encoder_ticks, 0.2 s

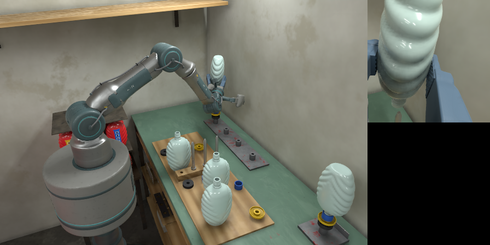R joints -11 59 87 -38 -76 -153, 791 297 311, 64 74 22, 77 -63 -11, 75. Torso joints 249. Base. Camera 66 -1010 867, 30 82 -49, 93 -37 -5
1926,2719,3043,1611,1180,309,75,249,0,0,2048

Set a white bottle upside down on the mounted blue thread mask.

1925,2754,2989,1591,1165,292,65,249,0,0,2048
